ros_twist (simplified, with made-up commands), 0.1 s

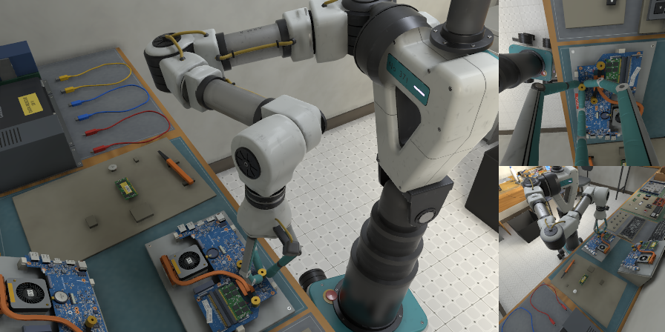R 353 87 42, 0 0 -100, 94 -34 0, 10, tips 0 -11 199, 10 5 198, -11 6 199. Base. Camera 492 487 694, -20 -71 -68, -96 28 0

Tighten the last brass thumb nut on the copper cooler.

twist: {linear: {x: 0.000, y: 0.000, z: 0.000}, angular: {x: 0.00, y: 0.00, z: -0.40}}
gripper: {position: 0.000}
thumb: {thumb_x: 0.000, thumb_y: 0.000, thumb_z: 0.000}
index: {index_x: 0.000, index_y: 0.000, index_z: 0.000}
middle: {middle_x: 0.000, middle_y: 0.000, middle_z: 0.000}
cmd_vel: {linear: {x: 0.000, y: 0.000}, angular: {z: 0.00}}
